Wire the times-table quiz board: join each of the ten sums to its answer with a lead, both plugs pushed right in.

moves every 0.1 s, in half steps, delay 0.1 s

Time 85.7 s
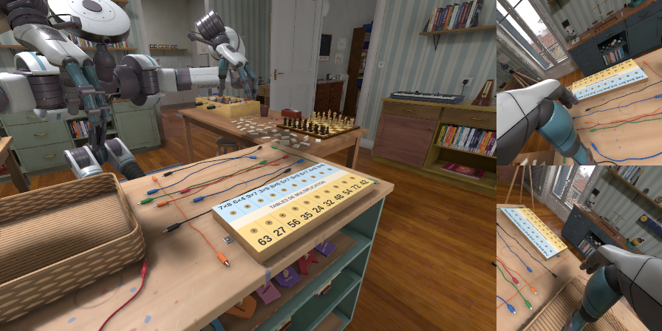C525 R411524374500600499582500442119t521486652i530630654m506630655e297519341 L489525464500600499418500557119t522514652i530370654m506370654e489516584

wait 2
R501500502502500499500
R504502504504502498500
R506502508507502496500
R510504511511504495500
R512504514513504494500e494496501
R515506517516506492500
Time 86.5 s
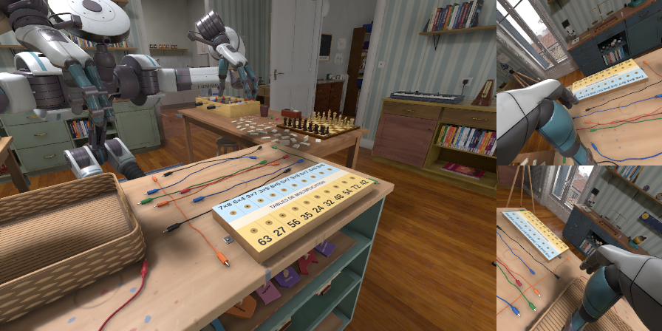C525 R412524376502600505580501441119t521486652i530630654m506630655e297519341 L489525464500600499418500557119t522514652i530370654m506370654e489516584

R517504521521508492500
R520506523524510490500e496502500
R521506525526510489500e494502501
R523504529530512489500e491502500
R524500530534514488500e492500502
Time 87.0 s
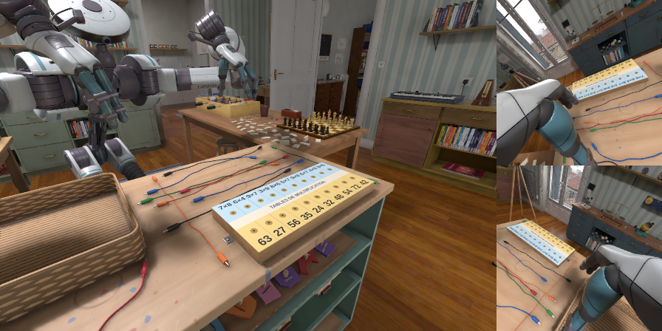C525 R418526382511597523576507436119t521486652i530630654m506630655e296519341 L489526464500600500418500557119t522514652i530370654m506370654e489516584

R525500532539516488500e487500502
R526498534541516489500e487500502
R528496535546518489500e492506502
R530492534550522489500e495506503
R530490534554524491500e489506501
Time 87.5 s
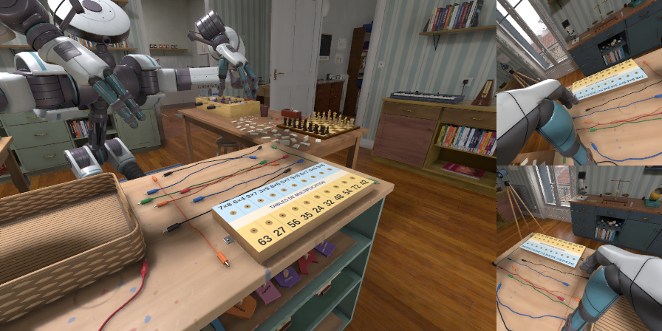C525 R425524392525581552568524430119t521486652i530630654m506630655e294520341 L489525464500600499418500557119t522514652i530370654m506370654e489516584

R529484532556524492500e487500502
R529480531561526492500e488502504
R531476527564528495500e487504502
R530474521568530498500e487504502
R531470514571530498500e486500503
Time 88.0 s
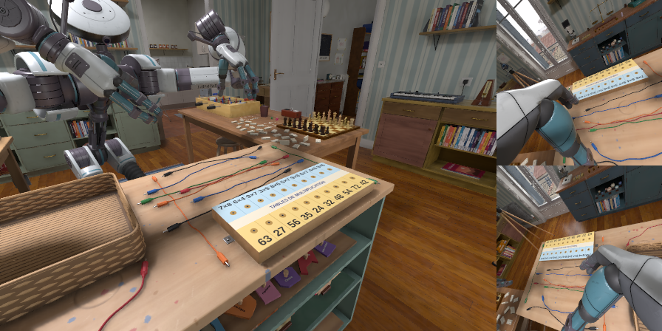C525 R434518401544545578554555437119t521486652i530630654m506630655e292520342 L489525464500600499418500557119t522514652i530370654m506370654e489516584

R530470507574532501500e486504503
R530466498580532503500e486506503
R529468490583532506500e486506503
R529468481584534507500e486506503
R529470472588534510500e486504503
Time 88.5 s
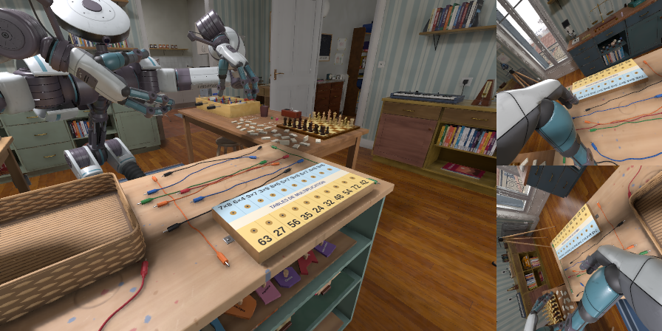C525 R441509402564498577540586469119t521486652i530630654m506630655e290521342 L489525464500600499418500557119t522514652i530370654m506370654e489516584

R530472461593532512500e490506503
R532476448600532513500e487504502
R539482434609532513500e494506501
R546490421614530513500e506508499
R547502419606526512500e517508498
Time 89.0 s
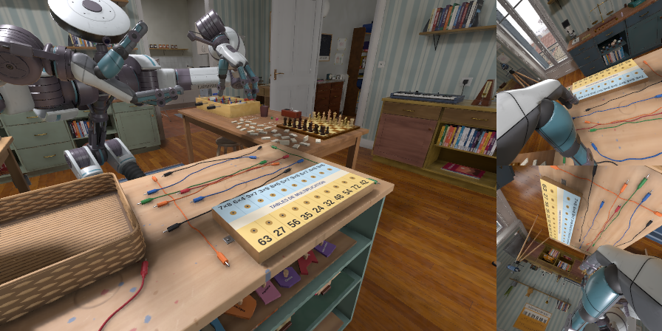C525 R452500387585455527531584544119t521486652i530630654m506630654e288523343 L489525464500600499418500557119t522514652i530370654m506370654e489516584

R541506424592524510500e514506497
R527498437580520509500e508502498
R511488450575514507500e500500500
R499476462570510506500e494496501
R492470470567508505500e492496502
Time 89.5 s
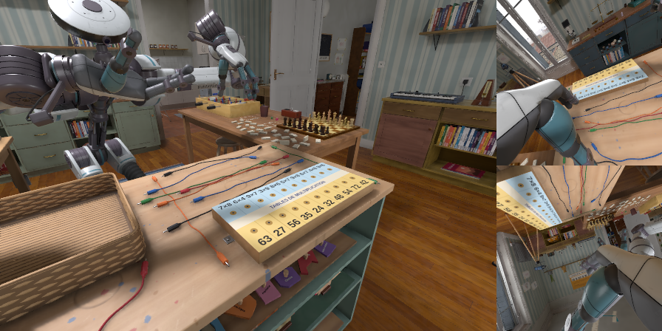C525 R459499369589461477537535586119t521486652i530630654m506630654e290523342 L489525464500600500418500557119t522514652i530370654m506370654e489516584

R488470475565508506500
R484470472565508506500
R481470467563508506500
R478468464563506505500
R476468465563506505500e478500504
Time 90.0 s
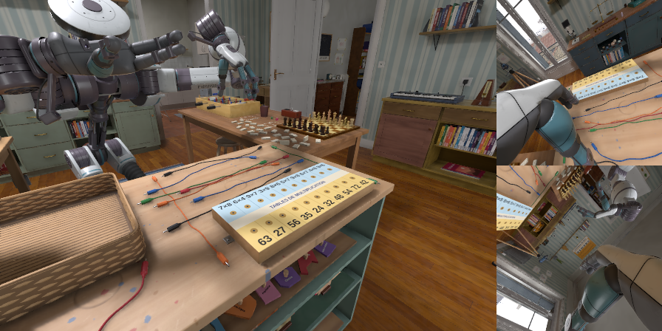C525 R456493360588486455543486589119t521486652i530630654m506630654e286521343 L489525464500600499418500557119t522514652i530370654m506370654e489516584

R474474466563508506500e478504504
R473474469562506507500e480498505
R471478474561506506500
R471480478559504506500
R472488485557502507500e479494506
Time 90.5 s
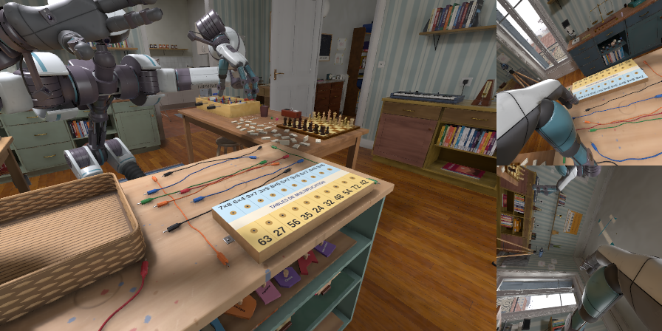C525 R449488352586517451549445567119t521486652i530630654m506630654e280520344 L489525464500600499418500557119t522514652i530370654m506370654e489516584

R472486489555502508500e480496505
R473492495554500509500e485498505
R474494497552500510500e485496505
R478502495553502512500e488500504
R484518490557504516500e492500502
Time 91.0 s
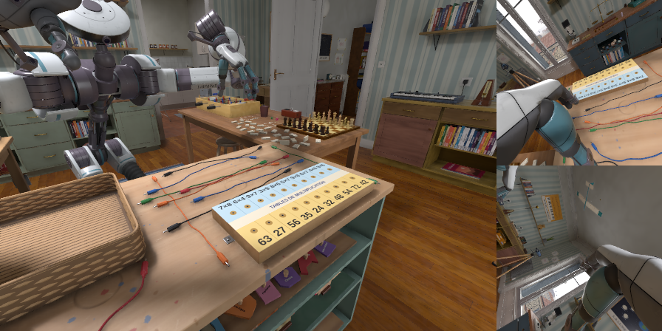C525 R443486351583542463554426539119t521486652i530630654m506630654e277519346 L489525464500600499418500557119t522514652i530370654m506370654e489516584

R493542481563508523500e502500499
R500562473565510528500e510498497
R507584470563514533500e515498495
R507588470560516535500
R505586475555516535500
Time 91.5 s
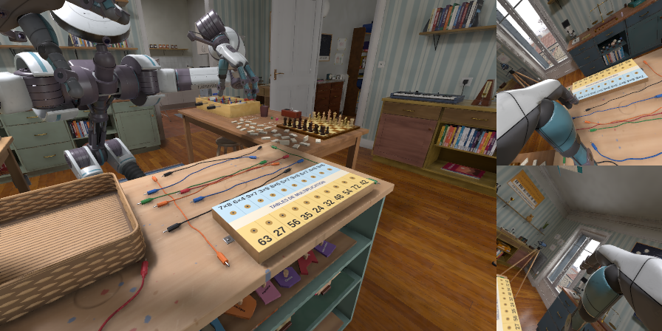C525 R441502346567574491573432489119t521486652i530630654m506630654e279519345 L489525464500600500418500557119t522514652i530370654m506370654e489516584

R500580482550516533500
R498574487545516531500
R496568491539514530500e520496495
R494560496536512527500
R493550499530512525500
